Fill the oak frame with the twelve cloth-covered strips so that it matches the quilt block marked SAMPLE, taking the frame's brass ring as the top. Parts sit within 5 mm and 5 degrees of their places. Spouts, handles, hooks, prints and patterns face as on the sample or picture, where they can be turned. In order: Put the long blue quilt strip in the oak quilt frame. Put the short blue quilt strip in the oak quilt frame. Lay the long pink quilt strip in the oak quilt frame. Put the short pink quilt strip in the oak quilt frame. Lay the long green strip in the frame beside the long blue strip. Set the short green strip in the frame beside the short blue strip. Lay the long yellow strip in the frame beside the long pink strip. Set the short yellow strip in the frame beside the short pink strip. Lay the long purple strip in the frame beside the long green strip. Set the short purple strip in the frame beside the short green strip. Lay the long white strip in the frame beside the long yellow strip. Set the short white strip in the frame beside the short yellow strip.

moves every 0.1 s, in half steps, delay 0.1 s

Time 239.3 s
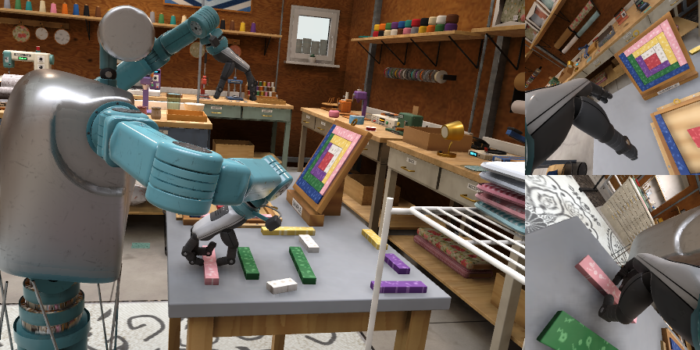C514 R482608474497598519401500486012t517527606i518565607m506544573e476547411 L482531602500600500412500452096t515512623i521394624m504394625e411508639

Rt501505499i501494499m500500497
R500494500m500500497
R500484500m500500497
R500472504t500505498m500500497
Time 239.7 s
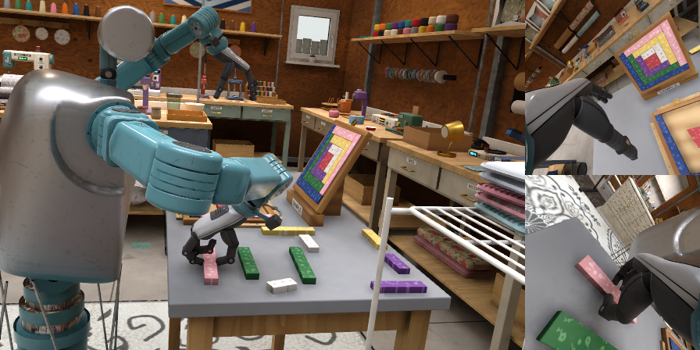C514 R482607474497598519401500486012t518528607i518564608m506544569e476547411 L482531602500600500412500452096t515512623i521394624m504394625e411508639

R502462512
R507460531m500500497
R515464556
R521470580500498500500i501494497m500500497e577484557
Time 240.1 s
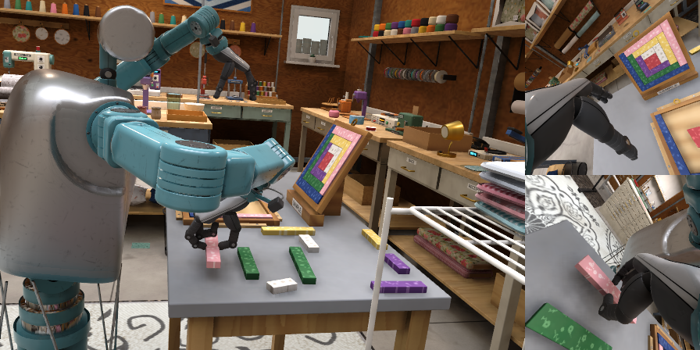C514 R482599479498598519401500486011t518528607i518565608m507544565e479546412 L482531602500600500412500452096t515512623i521394624m504394625e411508639

R522472594498498501500e583480574
R525478602e581480587
R524492604500498500500m500501499e575486592
R526500604
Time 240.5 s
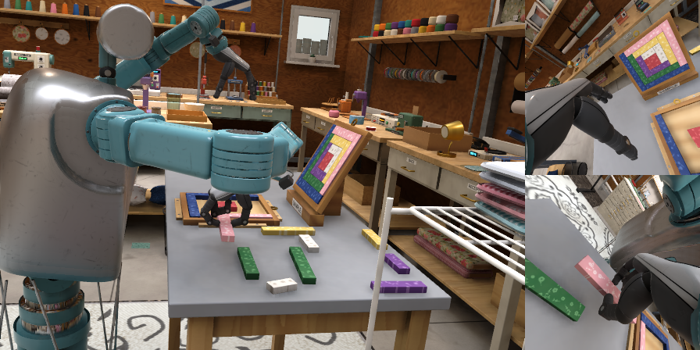C514 R487594499497598517401500484011t518528607i518565608m507544563e496543428 L482530602500600500412500452096t515512623i521394624m504394625e411507639

R526500604
R523498602502498499500
R523500602
R526502604500498500500e528494605
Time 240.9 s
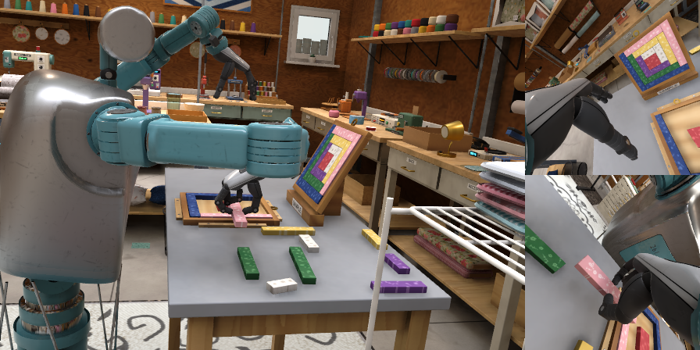C514 R493594521497598517402500482012t518528607i518565608m506545563e508541449 L482530602500600500412500452096t515512623i521394624m504394625e411508639

R526502604e520492606
R525500602
R525500602499498498500
R525502602
